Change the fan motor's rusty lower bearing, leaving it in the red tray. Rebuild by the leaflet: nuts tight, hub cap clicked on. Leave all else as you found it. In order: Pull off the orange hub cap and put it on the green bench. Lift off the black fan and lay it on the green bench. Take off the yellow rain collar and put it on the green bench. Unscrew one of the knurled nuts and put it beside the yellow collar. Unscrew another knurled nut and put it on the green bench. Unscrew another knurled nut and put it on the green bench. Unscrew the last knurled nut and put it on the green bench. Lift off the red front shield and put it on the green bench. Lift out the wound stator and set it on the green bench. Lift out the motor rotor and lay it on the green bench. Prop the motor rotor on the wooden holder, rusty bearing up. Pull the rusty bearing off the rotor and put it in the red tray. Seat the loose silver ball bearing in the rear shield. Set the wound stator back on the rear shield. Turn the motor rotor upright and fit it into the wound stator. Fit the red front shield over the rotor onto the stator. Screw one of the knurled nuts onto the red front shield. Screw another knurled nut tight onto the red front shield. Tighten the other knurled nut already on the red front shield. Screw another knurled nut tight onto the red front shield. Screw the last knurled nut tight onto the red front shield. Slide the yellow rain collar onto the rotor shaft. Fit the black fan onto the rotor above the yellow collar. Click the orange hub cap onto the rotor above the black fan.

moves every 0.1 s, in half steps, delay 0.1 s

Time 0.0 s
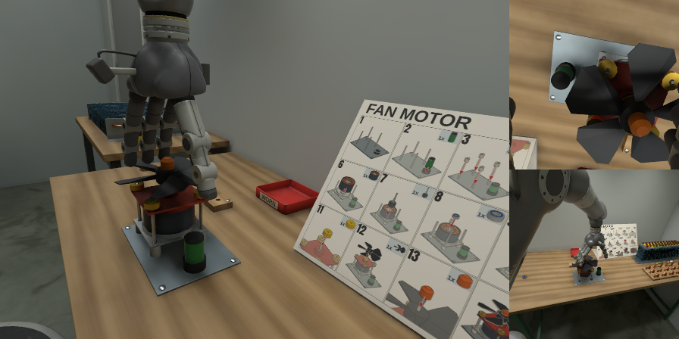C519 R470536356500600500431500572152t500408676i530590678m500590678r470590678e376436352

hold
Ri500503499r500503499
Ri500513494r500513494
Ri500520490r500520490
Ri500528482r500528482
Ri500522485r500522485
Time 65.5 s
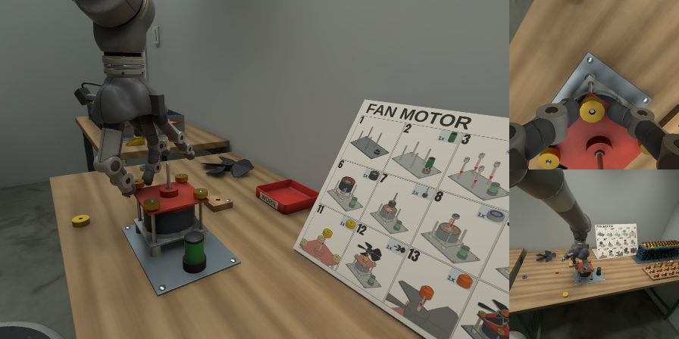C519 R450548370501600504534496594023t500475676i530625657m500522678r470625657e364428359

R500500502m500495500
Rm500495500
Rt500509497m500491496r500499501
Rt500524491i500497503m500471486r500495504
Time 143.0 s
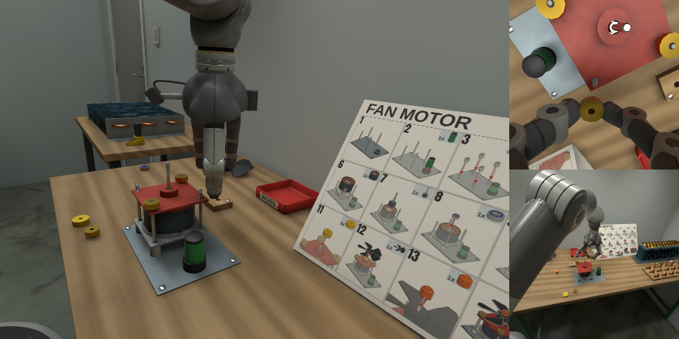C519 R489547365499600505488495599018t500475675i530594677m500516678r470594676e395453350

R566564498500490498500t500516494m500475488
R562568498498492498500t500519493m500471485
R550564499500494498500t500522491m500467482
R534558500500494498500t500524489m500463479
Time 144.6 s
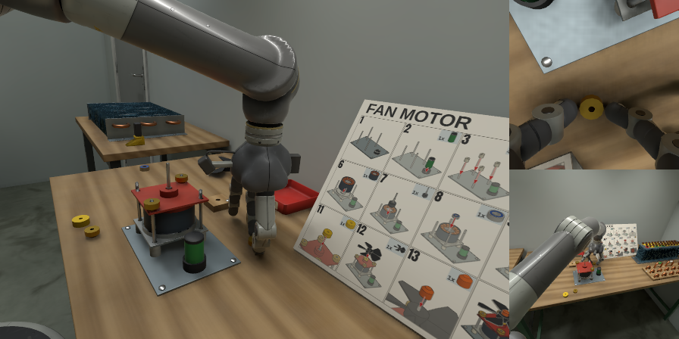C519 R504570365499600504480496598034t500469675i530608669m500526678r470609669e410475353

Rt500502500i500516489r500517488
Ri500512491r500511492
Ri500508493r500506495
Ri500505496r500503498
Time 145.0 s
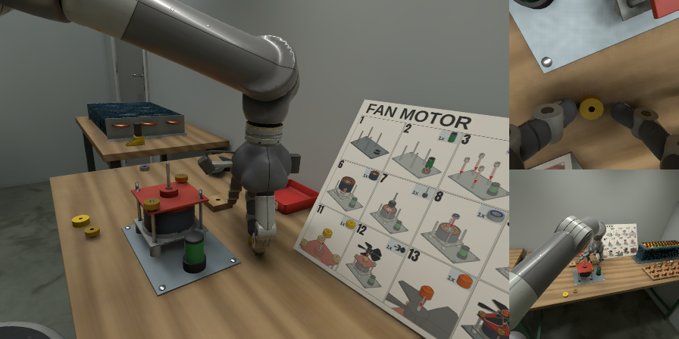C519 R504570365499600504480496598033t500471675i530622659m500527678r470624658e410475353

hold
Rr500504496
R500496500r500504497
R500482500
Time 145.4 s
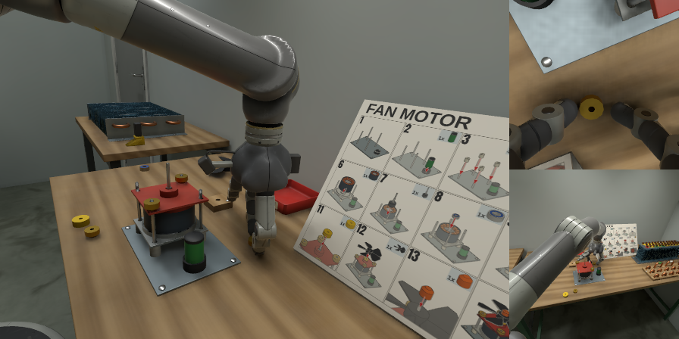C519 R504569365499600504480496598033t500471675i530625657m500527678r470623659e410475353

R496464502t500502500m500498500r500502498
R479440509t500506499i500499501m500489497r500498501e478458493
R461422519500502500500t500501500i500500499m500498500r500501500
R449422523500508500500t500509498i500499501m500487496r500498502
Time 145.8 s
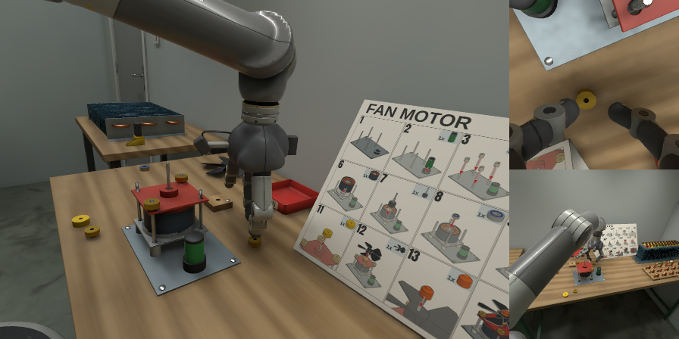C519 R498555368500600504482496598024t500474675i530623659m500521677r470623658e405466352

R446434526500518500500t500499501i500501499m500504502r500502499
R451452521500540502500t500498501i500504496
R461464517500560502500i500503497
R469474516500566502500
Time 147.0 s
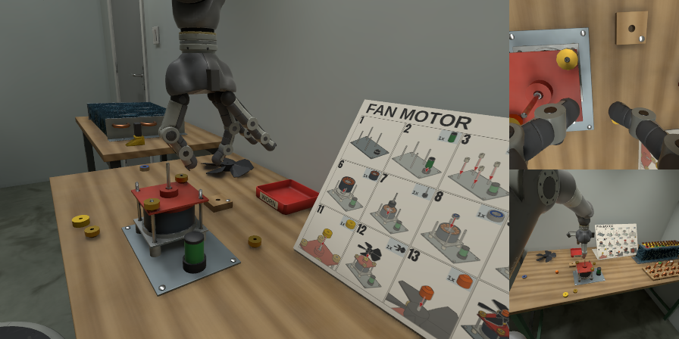C519 R476536378504600502594496534029t500473676i530622659m500525678r470624658e381437363

R469488514500568500500
R465492516500566500500
R465500516500564500500
R473514514500558500500
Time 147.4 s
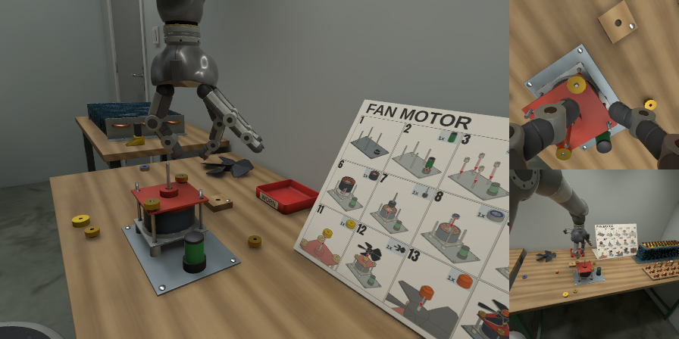C519 R470535381505600500599495489029t500473676i530622659m500525678r470624658e374432368

R483524509500548502500
R490518505500528502500
R498506502
hold
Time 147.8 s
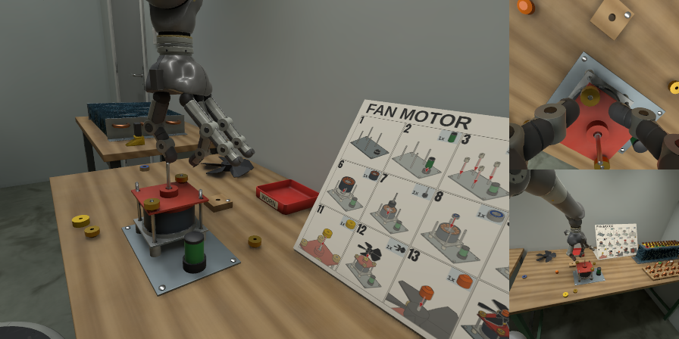C519 R467539382504600499594496466029t500473676i530622659m500525678r470624658e374432370

R500500500
hold
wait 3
R500502498
hold
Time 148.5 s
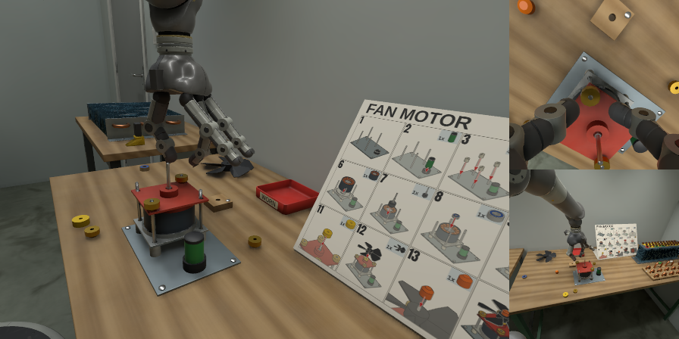C519 R467539382504600499594496467029t500473676i530622659m500525678r470624658e374432370

R500500500
hold
R498508500
R500526496e509504491
R500538496e513508489
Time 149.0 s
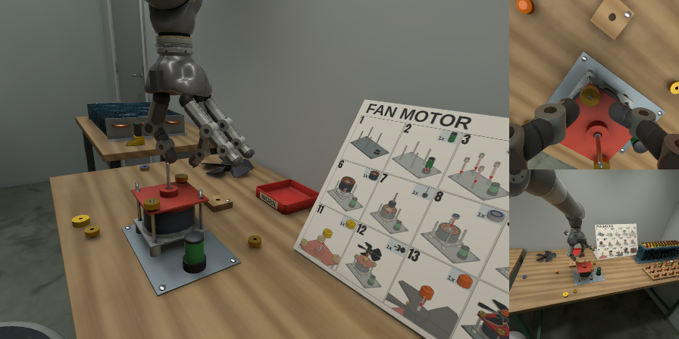C519 R467540382504600499594496467029t500473676i530622659m500525678r470624658e375432369

R500540496
R500528500
R500512500
Ri500503497m500494500
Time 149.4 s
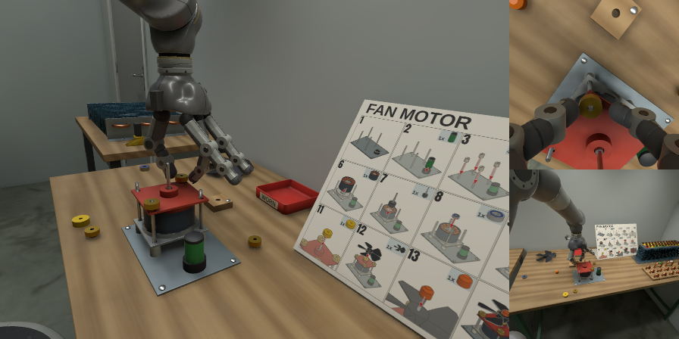C519 R467548382504600499594496467029t500473676i530622659m500525678r470624658e377434369

R500500500
Rm500494500
Ri500503497m500494500
Rm500494500
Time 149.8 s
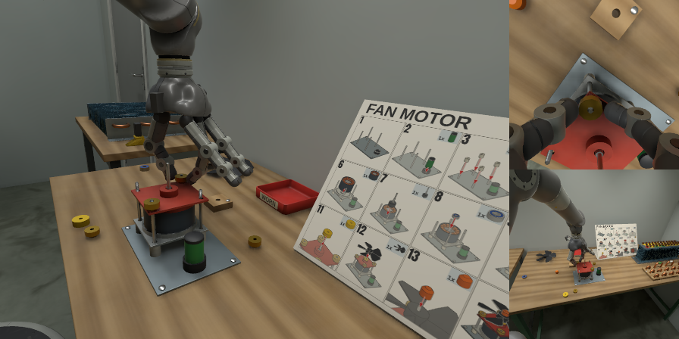C519 R467548382504600499594496467024t500472676i530621660m500519678r470624658e377434369

Rm500494500
Rt500507498i500503497m500490496
Rt500521492i500500499m500470484r500497502
Rt500534484i500497503m500454469r500494505
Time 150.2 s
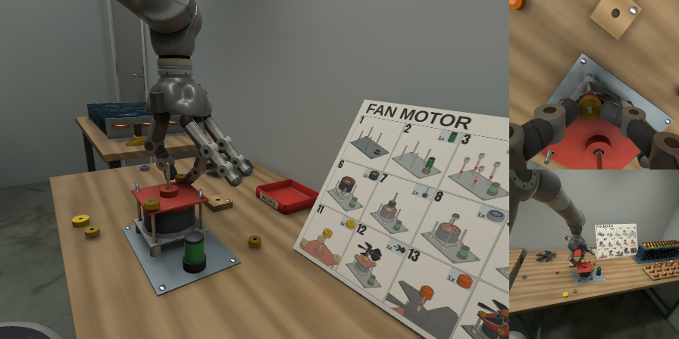C519 R467548382504600499594496467018t500474676i530620661m500515678r470623659e377434369

Rt500537481i500494505m500450463r500491507
R500498500500488500500i500494505m500449464r500493505
R500498500500468500500t500536482i500493505r500495504
R500498500500454500500i500494504r500498501
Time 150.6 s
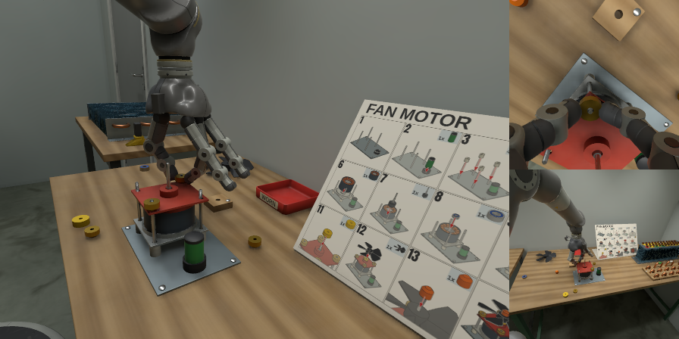C519 R467548382504600499597496478016t500475675i530612667m500514677r470608670e377434368

R500498500500452500500i500496503
R500498500500462500500i500495503r500501499
hold
Rt500519493i500499501m500471486r500503498
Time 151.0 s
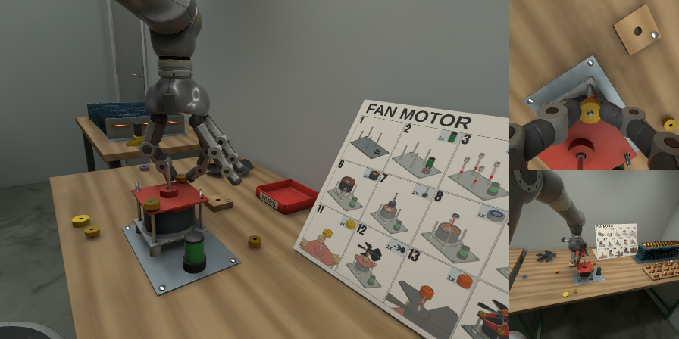C519 R467548383504600501600496503016t500475675i530606671m500515677r470604673e378434366

R500498494498498498500t500501500i500503498m500499500r500502499
Rt500499500m500501500
Rt500497500m500502500
R500500494t500497499m500502499
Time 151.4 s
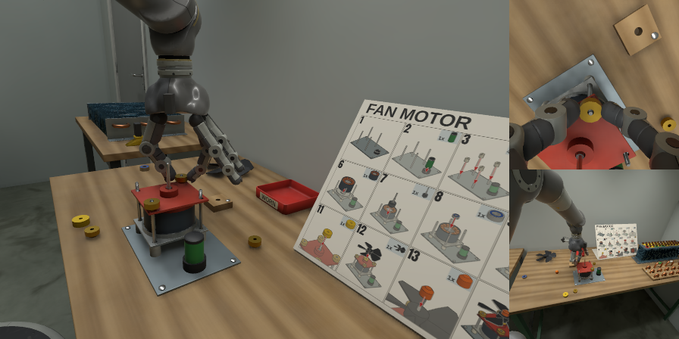C519 R467548382504600500600496504022t500472675i530609670m500518678r470605672e377434366

Ri500502499m500502499r500502499
hold
Rm500501500
R499498488500510500500
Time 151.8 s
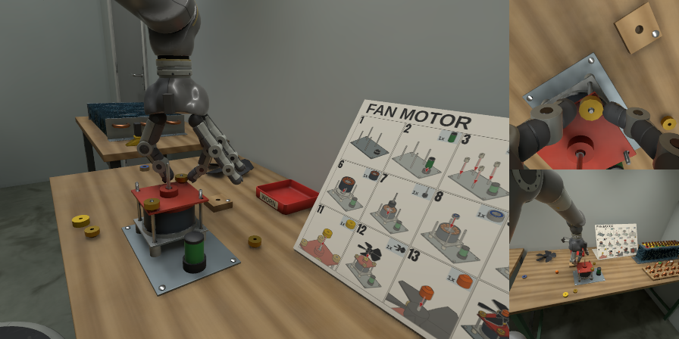C519 R467548382504600500600496503026t500470675i530611668m500519677r470605672e377434366

R496496468500532500500
R482496465500534500500t500501500i500504497m500505500r500506496
R465500484500516500500t500502501i500509493r500512491
R473500510500504500500t500503501i500509492r500510493
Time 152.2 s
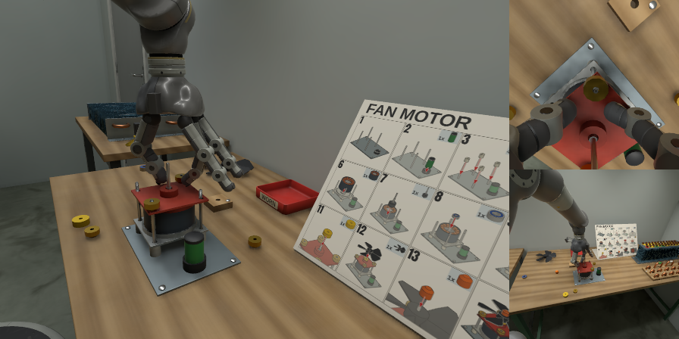C519 R463547376504600499599496485028t500471675i530613667m500522678r470610669e373432366

R500500534i500509493r500513490
R516500553i500509492
R511502571i500509492r500509492
R518500557i500505496m500496500
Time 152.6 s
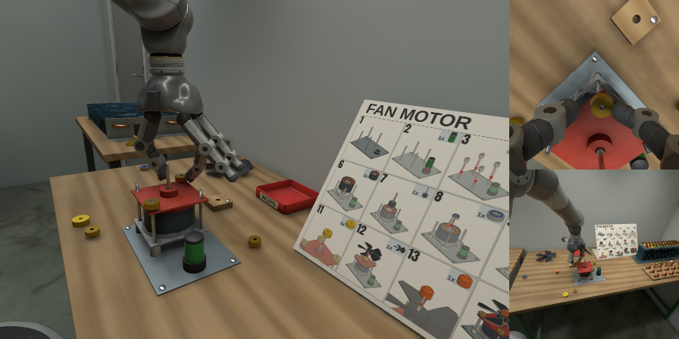C519 R464547388504600499599496485030t500473675i530620661m500526678r470621661e375432370

R551496511i500505496
R552496471i500504496r500505496e535524484
R513498455i500502498e504504476
R486496443i500502498
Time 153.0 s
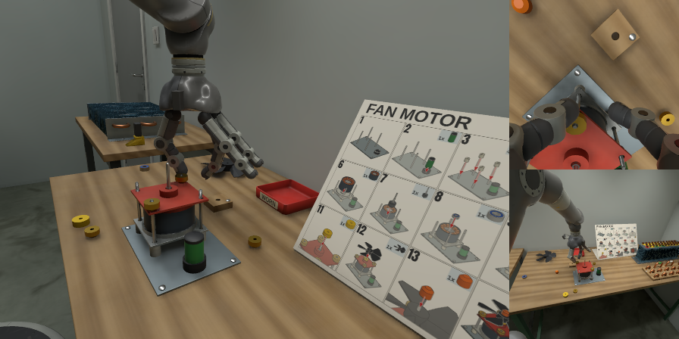C519 R471546386503600500599497485030t500471676i530622659m500524678r470623658e380436368

R491500420i500504496r500501499
R484508437t500506499i500504496
R451510489
R446502532t500502500
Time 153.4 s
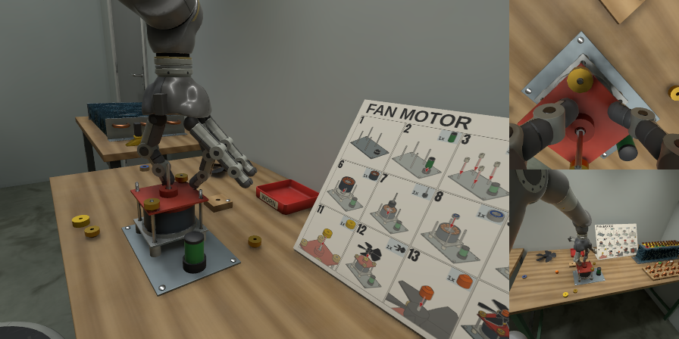C519 R463547376504600500599496485027t500474676i530622659m500524678r470625657e375433365

R485500545i500504496
R514502553
R511502571t500499500
R518500559
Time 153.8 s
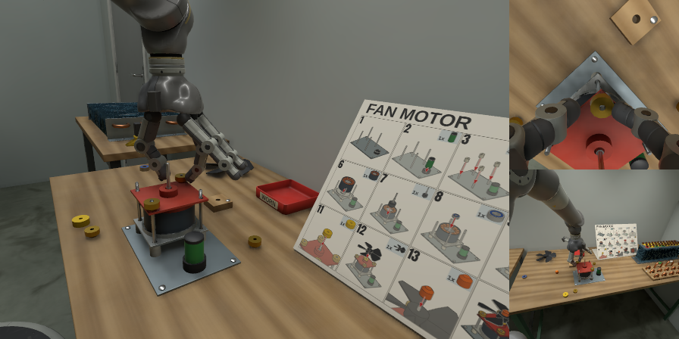C519 R464547386504600499599496485031t500474676i530622660m500528679r470624657e375432369

R553494511m500496499
R554496466m500499499
R513498453
R484496443t500501500
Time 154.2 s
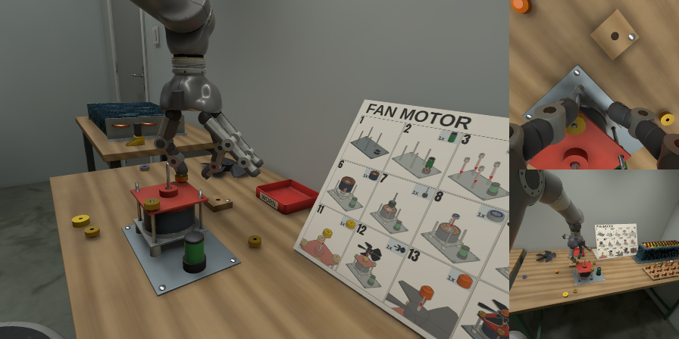C519 R471546386503600500599497485031t500470676i530622660m500524678r470624657e380436369

R491500420e486492467
R484508437t500506499
R451510489t500505499
R446502532t500502500
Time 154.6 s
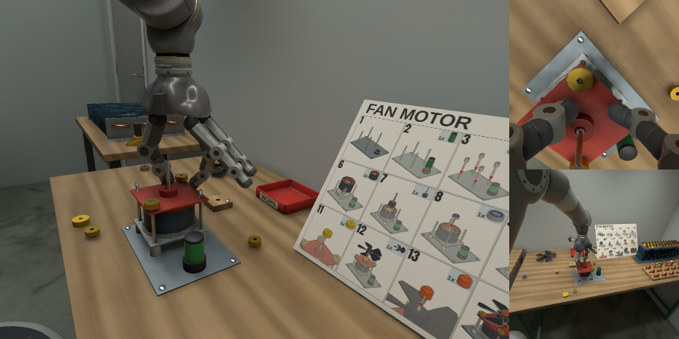C519 R465547375504600500599496485028t500473676i530622660m500524678r470624657e375433365

R485498547
R514502553
R511502571
R518500557m500496500
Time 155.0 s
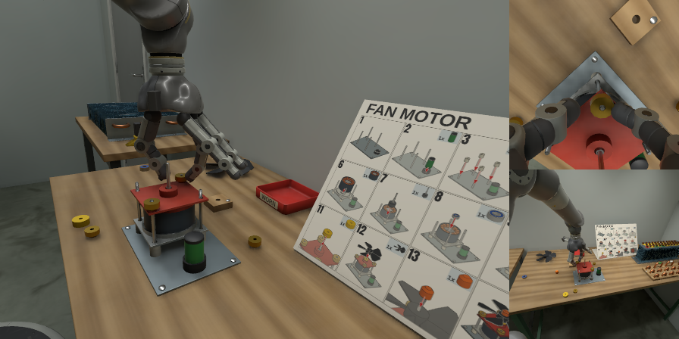C519 R464547386504600499599496485031t500474676i530622660m500528678r470624657e375432369

R553496511
R554496468m500499500
R513500453
R484498443
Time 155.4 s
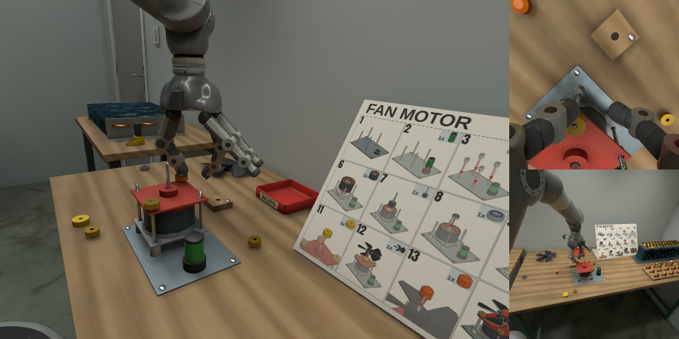C519 R471547386503600500599497485030t500471677i530622660m500524678r470624657e380436369

R491500418
R486504435t500506498
R451506489t500506498
R446502532t500502499
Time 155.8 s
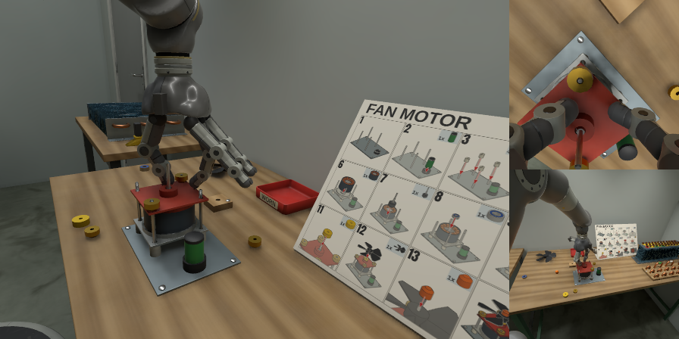C519 R465547375504600500599496485028t500473676i530622660m500524678r470624657e375432365

R485500545e495498510
R516502553e515510511
R511502571
R518500559
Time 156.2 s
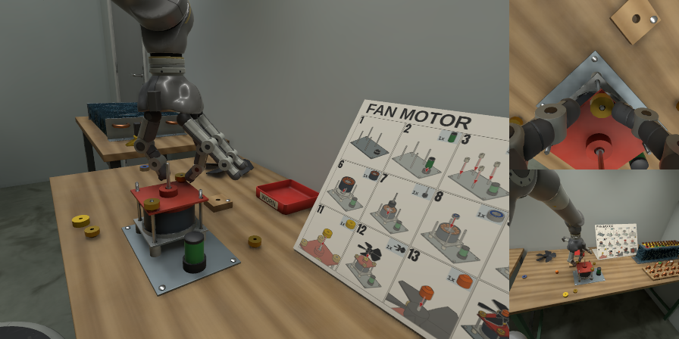C519 R464547386504600499599496485031t500474675i530622660m500528679r470624657e375433369

R551496513m500496499
R554496468m500499500
R513498453
R486498443
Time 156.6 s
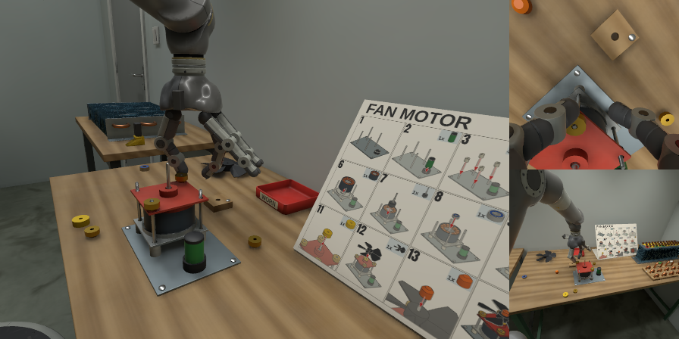C519 R470546385504600500599496485032t500470676i530622660m500525678r470624657e380436368

R491500418
R486506435
R451508489t500506499
R446500532t500502500
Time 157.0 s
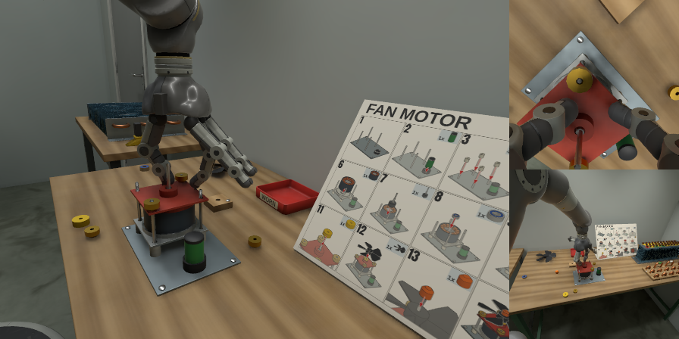C519 R465547375504600500599496485029t500473676i530622660m500525678r470624657e375433365

R485498545
R514504553
R511504569
R498500564m500496499
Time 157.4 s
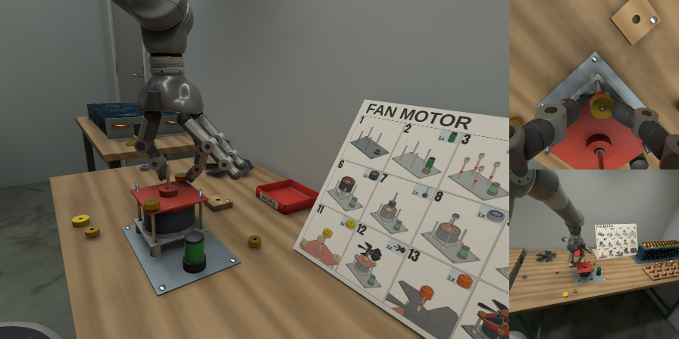C519 R464547386504600499599496485031t500474676i530622660m500528679r470624657e375433369

R498498530m500496499
hold
hold
hold
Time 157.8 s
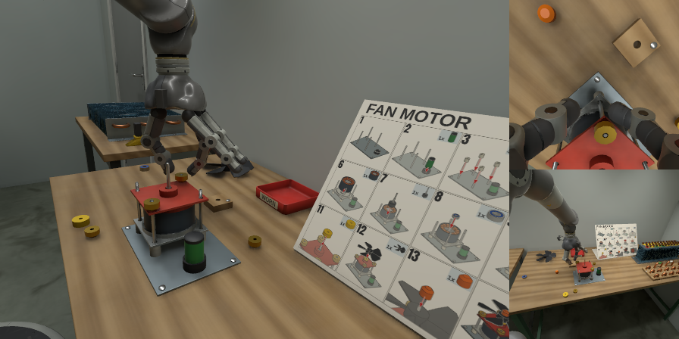C519 R464547390504600499599496485027t500474676i530622660m500524678r470624657e375433371

R535498486e525516488
R564496472e545530483
R539500459
R495500452
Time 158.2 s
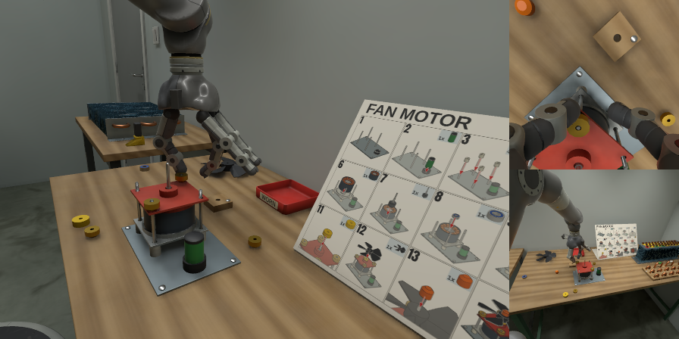C519 R472547386503600500599497485029t500472676i530622660m500524678r470624657e381436368

R483498429t500501500
R493502418t500504499
R471506460t500508498
R439504514t500504499
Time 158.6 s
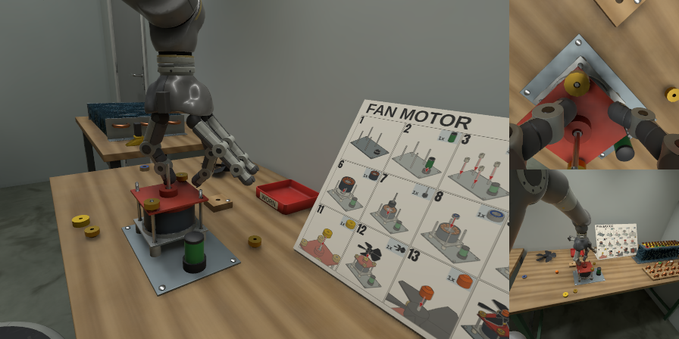C519 R467547374504600500599496485029t500472676i530622660m500524678r470624657e376434364

R463498541t500501500
R505500550
R516504559
R509502572m500499500
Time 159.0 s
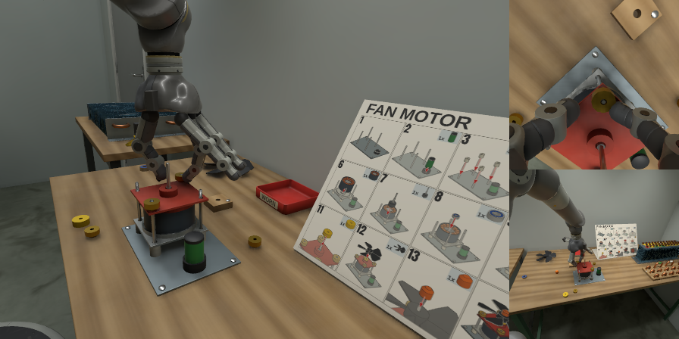C519 R464547384504600499599496485032t500473676i530622660m500528679r470624657e375432368

R533496538m500496499
R559496488
R535500458
R495500448e490496475
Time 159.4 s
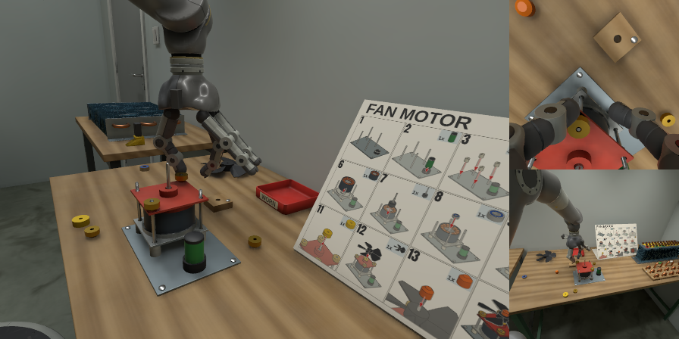C519 R472547386503600500599497485030t500472676i530622660m500525678r470624657e381436369

R485496429e482492469
R493500418t500505499e484492471
R471504460t500508498
R439504516t500504499
